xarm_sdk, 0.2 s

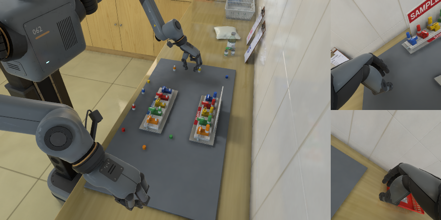R 611 -352 251, 1 1 -100, 100 3 1, 28, tips 17 24 123, 25 68 125, 6 69 124, -13 40 67. L 499 438 94, 2 -4 -100, -98 -21 -1, 28, tips 17 -25 124, 26 -69 124, 6 -69 124, -13 -40 67. Base. Camera 786 -546 755, -29 66 -69, 92 40 0
right.set_servo_cartesian([610.7, -352.2, 250.9, 179.5, -0.4, 91.9])
right.set_gripper_position(244)
right.move_thumb(16.7, 24.5, 123.3)
right.move_index(25.5, 68.4, 125.1)
right.move_middle(5.6, 68.7, 124.5)
right.move_ring(-13.1, 40.2, 66.5)
left.set_servo_cartesian([499.0, 438.1, 93.5, -179.6, -2.5, -78.1])
left.set_gripper_position(249)
left.move_thumb(17.0, -24.6, 123.7)
left.move_index(25.6, -69.2, 124.3)
left.move_middle(5.6, -69.2, 124.3)
left.move_ring(-13.1, -40.5, 66.9)
base.move(0.0, 0.0, 0.0)

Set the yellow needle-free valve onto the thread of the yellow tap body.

right.set_servo_cartesian([610.7, -352.3, 250.6, 179.5, -0.4, 91.9])
right.set_gripper_position(245)
right.move_thumb(16.6, 24.5, 123.2)
right.move_index(25.4, 68.5, 125.0)
right.move_middle(5.6, 68.8, 124.4)
right.move_ring(-13.3, 39.8, 66.3)
left.set_servo_cartesian([508.7, 490.2, 81.7, -180.2, -1.5, -64.8])
left.set_gripper_position(250)
left.move_thumb(17.1, -24.6, 123.7)
left.move_index(25.8, -69.2, 124.3)
left.move_middle(5.6, -69.3, 124.2)
left.move_ring(-13.1, -40.5, 67.0)
base.move(-0.1, 0.0, 0.0)
